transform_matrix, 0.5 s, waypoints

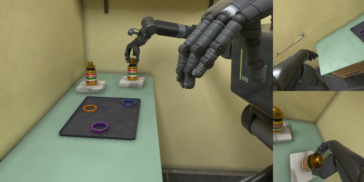R 423 -562 915, 1 0 -100, 53 -85 0, 44, tips 15 17 124, 24 75 125, 6 76 125, -10 40 58, -21 40 53. L 395 300 1093, 0 0 -100, -100 0 0, 96, tips 15 12 123, 21 -106 124, 4 -106 125, -13 -107 122, -28 -104 102. Base. Camera 562 578 1179, -13 -92 -36, -99 13 2
right matrix: 0.846 0.534 0.010 0.423 0.534 -0.846 0.001 -0.562 0.009 0.004 -1.000 0.915; gripper: 0.044; thumb: 0.015 0.017 0.124; index: 0.024 0.075 0.125; middle: 0.006 0.076 0.125; ring: -0.010 0.040 0.058; little: -0.021 0.040 0.053
left matrix: 0.001 -1.000 -0.001 0.395 -1.000 -0.001 0.000 0.300 0.000 0.001 -1.000 1.093; gripper: 0.096; thumb: 0.015 0.012 0.123; index: 0.021 -0.106 0.124; middle: 0.004 -0.106 0.125; ring: -0.013 -0.107 0.122; little: -0.028 -0.104 0.102
base: 0.000 0.000 0.000

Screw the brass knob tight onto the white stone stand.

right matrix: 0.999 0.039 0.007 0.423 0.040 -0.999 -0.006 -0.562 0.007 0.006 -1.000 0.916; gripper: 0.030; thumb: 0.016 0.030 0.122; index: 0.023 0.068 0.124; middle: 0.006 0.067 0.123; ring: -0.011 0.042 0.056; little: -0.021 0.041 0.051
left matrix: 0.001 -1.000 -0.002 0.396 -1.000 -0.001 -0.003 0.301 0.003 0.002 -1.000 1.092
base: 0.000 0.001 0.001
